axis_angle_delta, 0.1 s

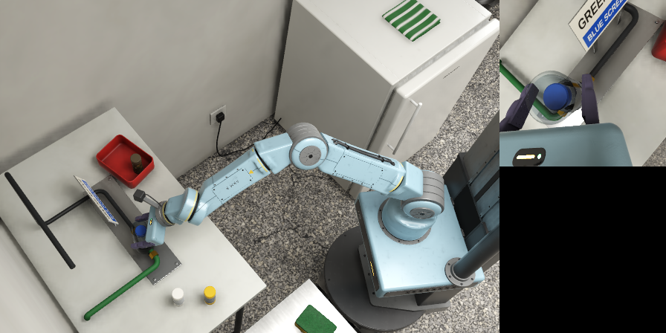R 854 -19 114, 77 -15 -62, -18 -98 1, 67. Base. Camera 707 643 1583, -11 -48 -87, -99 13 5

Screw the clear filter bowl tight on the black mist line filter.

position: 0.8 0.1 -0.1; rotation: 0.02 0.00 1.00 12.7
